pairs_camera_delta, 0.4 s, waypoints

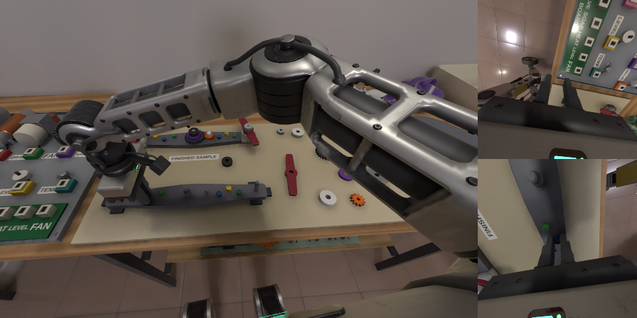R -221 87 432, 0 65 76, 7 76 -64, 12. L -467 85 263, 0 65 76, -7 -76 65, 24. Base. Head -10 49. Camera 1269, 0 -65 -76

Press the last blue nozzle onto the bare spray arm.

R: position x=+0 y=+6 z=+7 rotation rx=-0.2 ry=+0.1 rz=-0.2 grip=-12 | L: position x=-1 y=+0 z=+1 rotation rx=-0.1 ry=+0.1 rz=-0.1 | base forward=+0 left=+0 turn_left=+0.0 | head pan=+0.1 tilt=+0.0
